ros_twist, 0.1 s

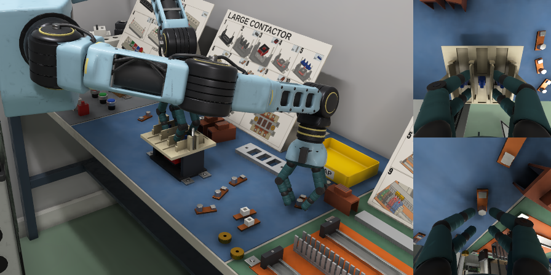R 537 -347 27, -21 -22 -95, 73 -69 0, 22, tips 18 -19 131, 19 19 131, -19 19 131, -19 -19 131. L 345 -86 95, -1 2 -100, 28 -96 -2, 30, tips 19 22 130, 19 -24 131, -19 -23 131, -19 23 130. Base. Camera 9 -1178 681, 31 83 -47, 94 -34 3

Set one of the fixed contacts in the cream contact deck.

right_twist: {linear: {x: -0.003, y: 0.000, z: -0.013}, angular: {x: 0.00, y: 0.00, z: 0.00}}
right_gripper: {position: 0.013}
right_thumb: {thumb_x: 0.000, thumb_y: 0.020, thumb_z: 0.000}
right_index: {index_x: 0.000, index_y: -0.010, index_z: 0.000}
right_middle: {middle_x: 0.000, middle_y: -0.010, middle_z: 0.000}
right_ring: {ring_x: 0.000, ring_y: 0.010, ring_z: 0.000}
left_twist: {linear: {x: 0.000, y: 0.000, z: -0.010}, angular: {x: 0.00, y: 0.00, z: 0.00}}
left_gripper: {position: 0.015}
left_thumb: {thumb_x: 0.000, thumb_y: 0.130, thumb_z: 0.060}
left_index: {index_x: 0.000, index_y: -0.180, index_z: 0.110}
left_middle: {middle_x: 0.000, middle_y: -0.180, middle_z: 0.110}
left_ring: {ring_x: 0.000, ring_y: 0.180, ring_z: 0.110}
cmd_vel: {linear: {x: 0.000, y: 0.000}, angular: {z: 0.00}}
